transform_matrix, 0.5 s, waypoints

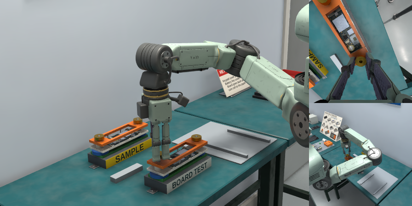R 553 219 108, 0 0 -100, -90 43 0, 27. Base. Camera -220 976 616, 68 -66 -33, -71 -71 -4
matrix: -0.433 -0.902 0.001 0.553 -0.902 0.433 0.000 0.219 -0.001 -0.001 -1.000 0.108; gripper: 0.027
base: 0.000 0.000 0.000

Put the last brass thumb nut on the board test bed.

matrix: -0.701 -0.713 0.001 0.553 -0.713 0.701 0.000 0.218 -0.001 -0.001 -1.000 0.101; gripper: 0.018
